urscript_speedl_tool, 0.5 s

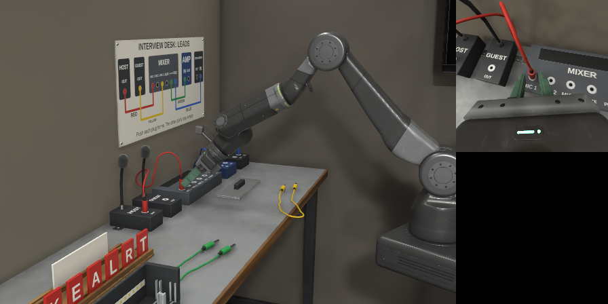R -127 474 1645, -70 71 4, 7 1 100, 27. Base. Camera 1342, 0 22 97, 100 0 0

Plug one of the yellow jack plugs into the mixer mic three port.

speedl(in_tool([-0.044, 0.024, -0.147, 0.01, -0.45, -0.36]), a=5)
rq_move(192)
set_base([0.000, 0.000, 0.000])
